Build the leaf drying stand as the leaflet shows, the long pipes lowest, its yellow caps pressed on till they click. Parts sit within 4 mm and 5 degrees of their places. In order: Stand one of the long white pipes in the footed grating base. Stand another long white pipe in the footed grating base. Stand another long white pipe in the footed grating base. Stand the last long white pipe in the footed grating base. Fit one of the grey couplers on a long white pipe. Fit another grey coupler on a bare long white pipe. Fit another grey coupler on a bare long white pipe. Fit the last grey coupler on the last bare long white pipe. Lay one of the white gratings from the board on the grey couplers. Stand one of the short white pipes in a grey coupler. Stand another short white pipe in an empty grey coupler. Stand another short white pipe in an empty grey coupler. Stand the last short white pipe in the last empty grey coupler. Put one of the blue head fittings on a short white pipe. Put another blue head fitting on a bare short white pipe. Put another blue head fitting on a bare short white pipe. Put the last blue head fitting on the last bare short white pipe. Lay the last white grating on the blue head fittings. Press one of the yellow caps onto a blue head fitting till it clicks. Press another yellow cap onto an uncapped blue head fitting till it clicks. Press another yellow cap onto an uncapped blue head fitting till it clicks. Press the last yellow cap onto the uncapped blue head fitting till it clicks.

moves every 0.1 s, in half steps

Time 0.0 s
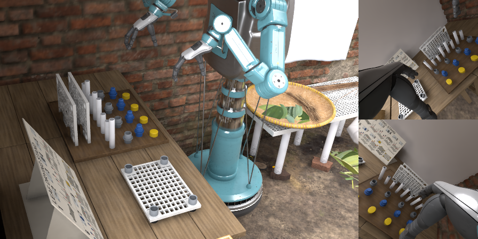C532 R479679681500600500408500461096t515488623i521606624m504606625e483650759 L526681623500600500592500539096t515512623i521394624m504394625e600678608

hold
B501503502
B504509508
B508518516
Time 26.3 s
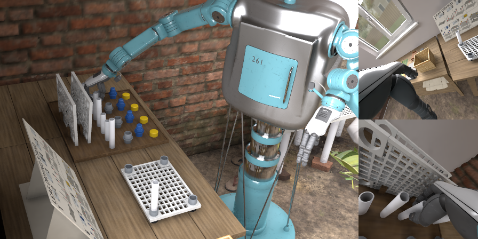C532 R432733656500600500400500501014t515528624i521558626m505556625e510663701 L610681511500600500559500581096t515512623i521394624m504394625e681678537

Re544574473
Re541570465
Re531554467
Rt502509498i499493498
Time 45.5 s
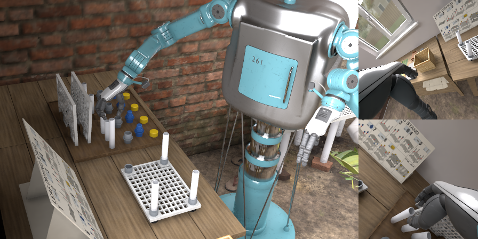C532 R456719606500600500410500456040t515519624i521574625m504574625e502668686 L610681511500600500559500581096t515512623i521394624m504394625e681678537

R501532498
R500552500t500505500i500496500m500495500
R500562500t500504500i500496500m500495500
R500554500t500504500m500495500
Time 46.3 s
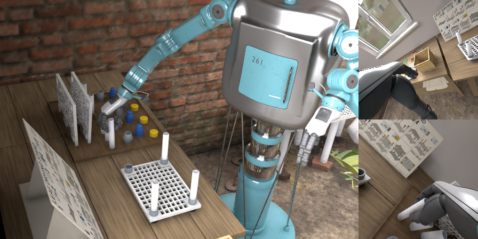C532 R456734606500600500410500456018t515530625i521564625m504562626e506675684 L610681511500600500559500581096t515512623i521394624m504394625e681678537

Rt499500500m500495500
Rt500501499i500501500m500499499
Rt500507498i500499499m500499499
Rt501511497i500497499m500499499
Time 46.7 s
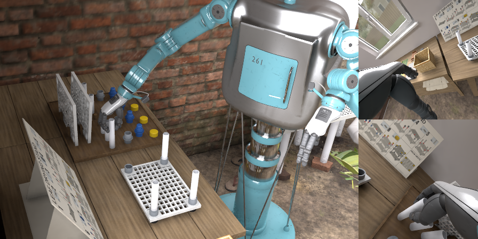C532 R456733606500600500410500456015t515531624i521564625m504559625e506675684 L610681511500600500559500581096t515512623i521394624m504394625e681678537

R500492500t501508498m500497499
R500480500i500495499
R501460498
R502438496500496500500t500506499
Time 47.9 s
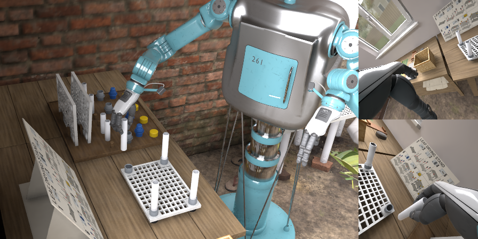C532 R471714573499600500434500425013t516532624i521563625m504559625e499675663 L610681511500600500559500581096t515512623i521394624m504394625e681678537

R530540443497484501500
R515538472498492499500
R506526489
hold
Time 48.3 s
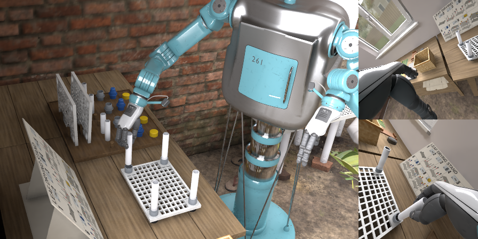C532 R476721565500600499440499420013t515532624i521563625m504559625e502679657 L610681511500600500559500581096t515512623i521394624m504394625e681678537

hold
R499500502499500502500
hold
R500500500
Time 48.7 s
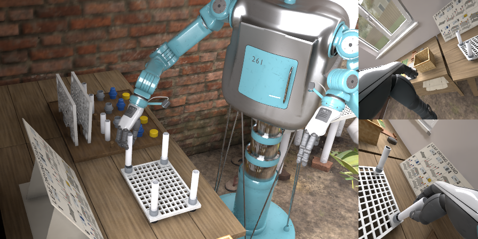C532 R476721565499600499440498420013t515532624i521563625m504559625e502679657 L610681511500600500559500581096t515512623i521394624m504394625e681678537

R500500500
R497504501497500496500
R496508503496500495500
R496510503496500495500
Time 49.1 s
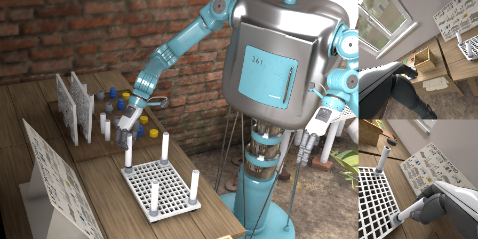C532 R475722565501600497440498420013t516532624i521563625m504559625e502679658 L610681511500600500559500581096t515512623i521394624m504394625e681678537

R499512502
R501512503
R502512501
R500512500
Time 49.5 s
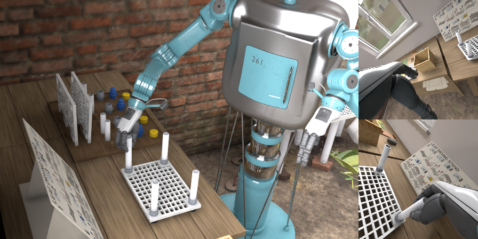C532 R475725565502600496440498420013t516532624i521563625m504559625e503680658 L610681511500600500559500581096t515512623i521394624m504394625e681678537

R500512500
R500512500
R500510500
R500510500
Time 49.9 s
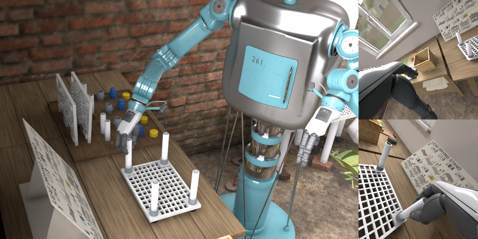C532 R475727565502600496440498420013t515532624i521563625m504559625e503680658 L610681511500600500559500581096t515512623i521394624m504394625e681678537

R500512500
R500512500
R500510500
R500508500
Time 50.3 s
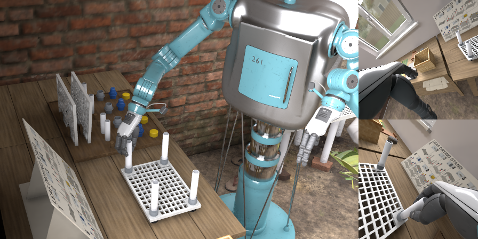C532 R475729565501600496440498420013t516532624i521563625m504558625e504681658 L610681511500600500559500581096t515512623i521394624m504394625e681678537

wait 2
R500504500t500504499i500497499m500499500
Rt500501500i500499500m500499500
R500502500t500499500i500501500m500501500
Rt500499500i500502500m500502500
R500500500t500498500i500502500m500503500
R500494500t500497500i500503500m500503500
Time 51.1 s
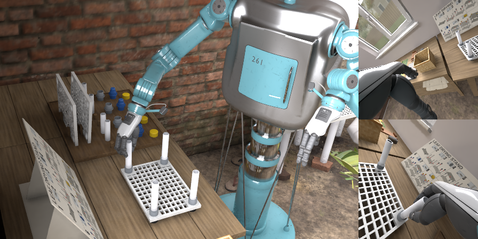C532 R475730565502600496440498420018t515530625i521565625m504561625e504681658 L610681511500600500559500581096t515512623i521394624m504394625e681678537

R500482500t500493500i500507500m500509500
R500468500t500489500i500512500m500514500
R500446500t500489500i500511500m500514500
R498430504i500506500
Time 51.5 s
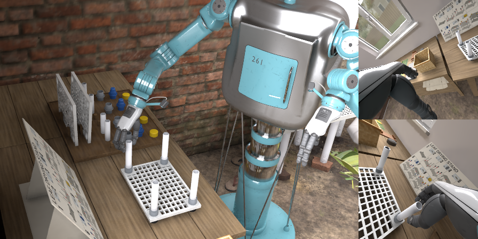C532 R475721565501600496440498420042t515519625i521578625m504575625e502679658 L610681511500600500559500581096t515512623i521394624m504394625e681678537

R493432521500504500500i500501500
R484444543501512498500
R473458576501518498500
R464468603503524499500e484456591
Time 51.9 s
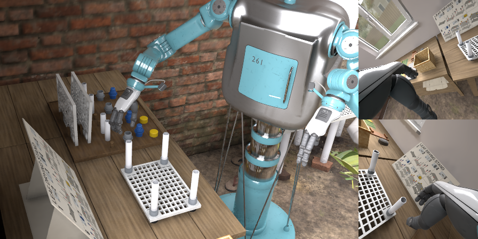C532 R471710577501600496432498426046t515517625i521578625m504577625e499674666 L610681511500600500559500581096t515512623i521394624m504394625e681678537

R459480621503528499500e489446605
R456486626503530499500
R456496626503534499500
R457502624503536499500
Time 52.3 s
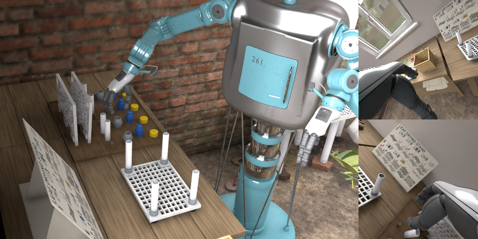C532 R462707604501600497417499444046t515517625i521578625m504577625e498662688 L610681511500600500559500581096t515512623i521394624m504394625e681678537

R457508624503536499500e529456581
R457514624502538501500
R456522626502540501500
R455528628503540499500
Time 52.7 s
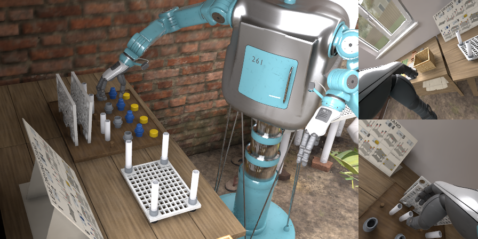C532 R453710630501600497405499469046t515517625i521578625m504577625e508657704 L610681511500600500559500581096t515512623i521394624m504394625e681678537

R455532628503540499500
R456536626504540500500
R457542624504540500500e542516520
R460544623503538499500e533512515
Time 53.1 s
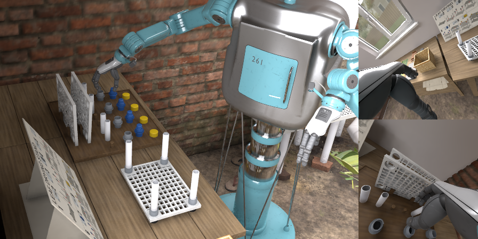C532 R444718656500600498400500497046t515517625i521577625m504577625e519661710 L610681511500600500559500581096t515512623i521394624m504394625e681678537

R460546623503536499500e528512511
R460548622503536499500e521514502
R461552620502532501500e513514498
R464556615502530501500e504514493
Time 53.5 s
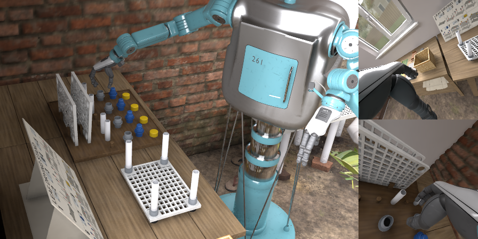C532 R436728682501600499402501521046t515517625i521577625m504577625e523664711 L610681511500600500559500581096t515512623i521394624m504394625e681678537

R469558601503524499500
R476558580502518501500
R485550551502510501500
R493536526502504501500
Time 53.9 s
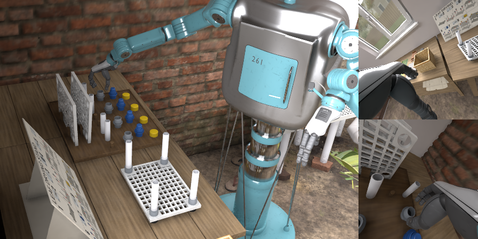C532 R432739697501600499405501532046t515517625i521577625m504577625e522666708 L610681511500600500559500581096t515512623i521394624m504394625e681678537

R498520508502502501500
hold
hold
hold
R500506500t500506500i500495500m500495500
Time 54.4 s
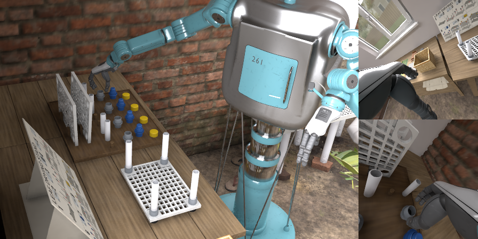C532 R432740698501600500406501533046t515517625i521577625m504577625e521668707 L610681511500600500559500581096t515512623i521394624m504394625e681678537

R498512499
R498520499t500506500i500495500m500495500
R500526500t500505500i500496500m500495500
R500522500t500505500i500496500m500495500
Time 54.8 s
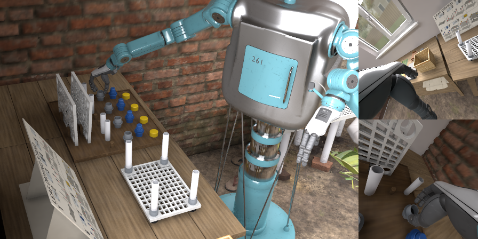C532 R431744698501600500406501533032t515524625i521571625m504571625e521669705 L610681511500600500559500581096t515512623i521394624m504394625e681678537

R500514500t500505500i500496500m500495500
R500508500t500505500i500496500m500495500
Rt500505500i500496500m500495500
Rt500500499i500501500m500495500
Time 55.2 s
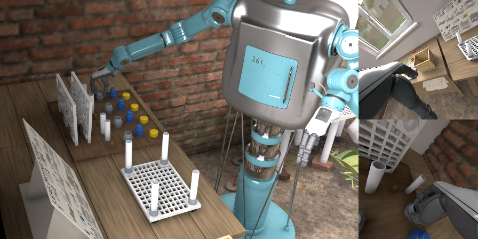C532 R431746698501600500406500533023t515528625i521568625m504565625e520670704 L610681511500600500559500581096t515512623i521394624m504394625e681678537

Rt500502499i500499500m500499500
Rt500507498i500496499
Rt500509498i500495499m500499499
Rt500507499i500496499
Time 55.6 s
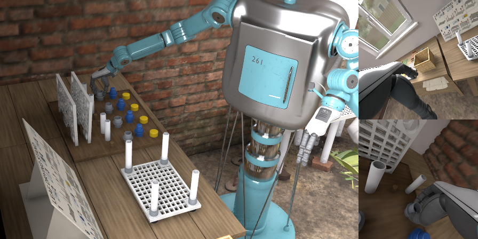C532 R432746698501600500406500533022t515529624i521567625m504565626e521670704 L610681511500600500559500581096t515512623i521394624m504394625e681678537

R500494500
R501480498500498500500
R507464483500494500500
R516450457500490500500
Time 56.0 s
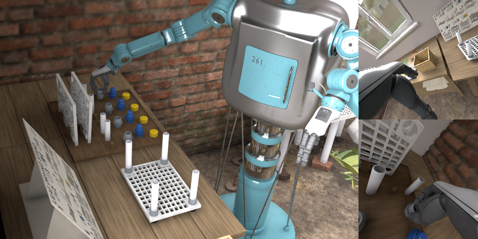C532 R432742696500600500405500531022t515529625i522567625m504565625e522669706 L610681511500600500559500581096t515512623i521394624m504394625e681678537

R528444426500486500500
R537444404500480500500t501507498i499496499e512484520
R542448391498476499500t501508498i499495499m500497499
R545452386499474497500
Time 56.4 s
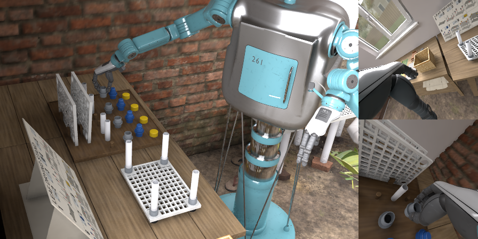C532 R439731677500600500402500518022t515529624i521567625m504565625e524666710 L610681511500600500559500581096t515512623i521394624m504394625e681678537

R547454382501472498500
R545456381500470500500
R545460381498468499500e468490488
R546462379499466497500e459486483
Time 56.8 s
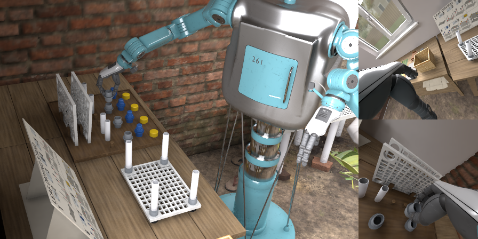C532 R448721653500600501400500497022t516529624i521568625m504565625e521665709 L610681511500600500559500581096t515512623i521394624m504394625e681678537

R546462379499466497500e452486475
R546462379498466499500e448488466
R547464382498464499500e443486458
R545466381500464500500e443492449
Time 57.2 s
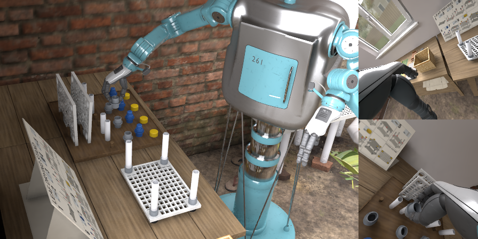C532 R458713627500600501404500472022t516529624i521568625m504565625e510662702 L610681511500600500559500581096t515512623i521394624m504394625e681678537

R545468381500464500500
R546468379498464499500
R546470379498464499500
R547474378498464499500
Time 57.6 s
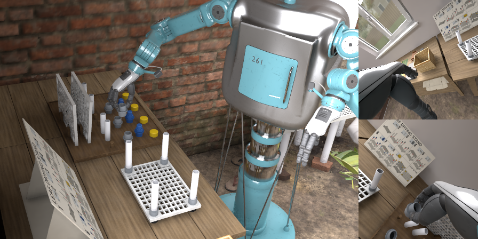C532 R467707602500600501415500448022t516529624i521568625m504565625e500665687 L610681511500600500559500581096t515512623i521394624m504394625e681678537

R548478376498464499500
R548480376498464499500
R547482378498466499500
R547484378498466499500
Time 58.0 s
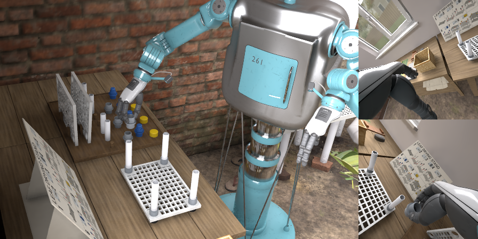C532 R477703575500600501431501428022t516529624i521568625m504565625e497673664 L610681511500600500559500581096t515512623i521394624m504394625e681678537

R548488376498466499500
R546490375498468499500t499507498m501497499
R548492376498470499500
R547496378500472500500
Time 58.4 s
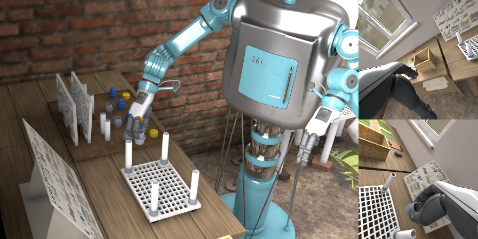C532 R487700549500600501450501413022t515529624i521567625m504565625e499674639 L610681511500600500559500581096t515512623i521394624m504394625e681678537

R547502378497474501500
R547506378497476501500
R545514386498478499500
R537524400498482499500
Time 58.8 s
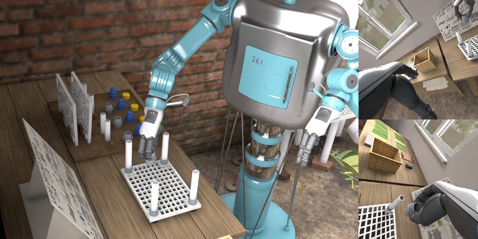C532 R496701523500600502467502406022t515529624i521567625m504565625e507669616 L610681511500600500559500581096t515512623i521394624m504394625e681678537

R528530426497488501500
R515532458
R504526484
hold
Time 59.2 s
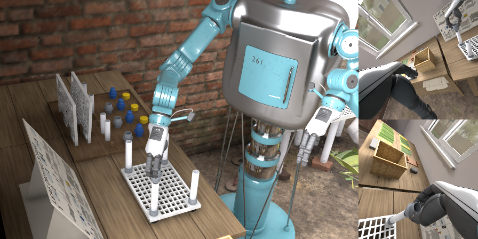C532 R500707512499600501472501404022t515529624i521567625m504565625e513666607 L610681511500600500559500581096t515512623i521394624m504394625e681678537

R500504500t501508499
hold
hold
hold
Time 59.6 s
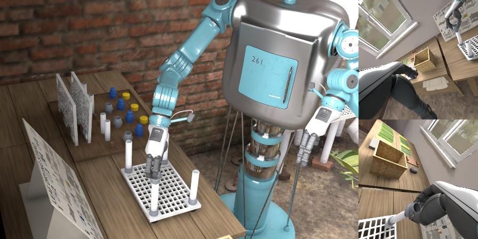C532 R500708512499600501472500404022t515529625i521567625m504565625e513667607 L610681511500600500559500581096t515512623i521394624m504394625e681678537

R499506502
R501510503499500497500
R501512503
R499512502
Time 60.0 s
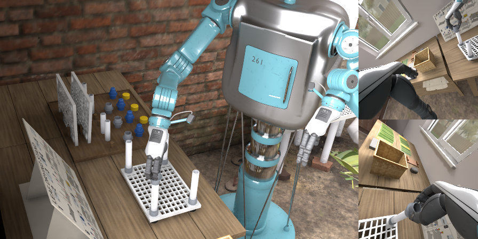C532 R500709513501600500472500404022t515529625i521567625m504565625e513667608 L610681511500600500559500581096t515512623i521394624m504394625e681678537

R499512502
R500512500
R500510500
R500510500
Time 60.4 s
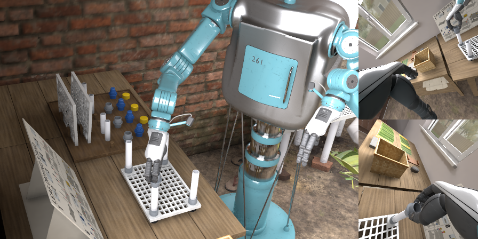C532 R500712513501600500472500404022t515529625i521567625m504565625e513668608 L610681511500600500559500581096t515512623i521394624m504394625e681678537

R500510500
R501512498
R500512500
R500512500
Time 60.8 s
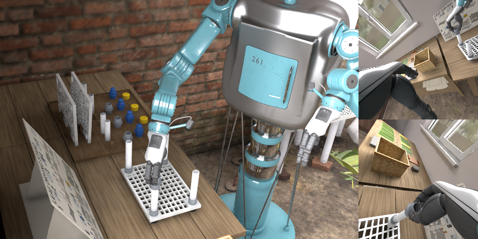C532 R500714513501600500472500404022t515529625i521567625m504565625e514669608 L610681511500600500559500581096t515512623i521394624m504394625e681678537

hold
hold
Rt502508498
hold
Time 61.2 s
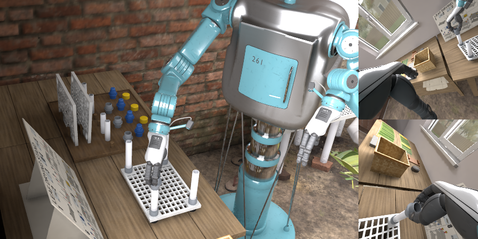C532 R500714513501600500472500404022t515529625i521567625m504565625e514669608 L610681511500600500559500581096t515512623i521394624m504394625e681678537

hold
Rt500504499i500497499m500498499
Rt500501500i500499500m500499500
R499504502t500499500i500501500m500501500
R499502502t500499500i500502500m500502500
R500500500t500498500i500503500m500503500
R502496501t500498500i500503500m500504500
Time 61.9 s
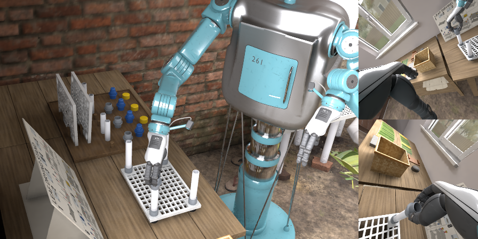C532 R500714513501600500472500404026t515527625i521569625m504566625e514669608 L610681511500600500559500581096t515512623i521394624m504394625e681678537

R502484501t500492500i500507500m500509500
R498472504t500490499i500509500m500510500
R491462522500504500500i500505500
R482458547500510500500
